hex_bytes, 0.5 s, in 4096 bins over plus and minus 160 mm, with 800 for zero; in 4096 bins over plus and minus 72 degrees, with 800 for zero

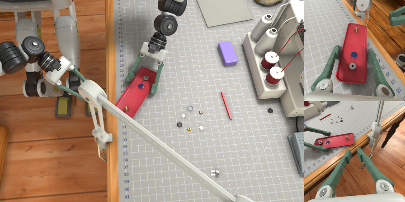R -236 911 476, 73 55 -41, -49 0 -87, 19. L -43 956 545, -38 63 -68, -87 0 49, 100. Camera 979, 0 90 44, 100 0 0

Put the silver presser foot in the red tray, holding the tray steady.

800800800800800800D8D9667A670980080080084D
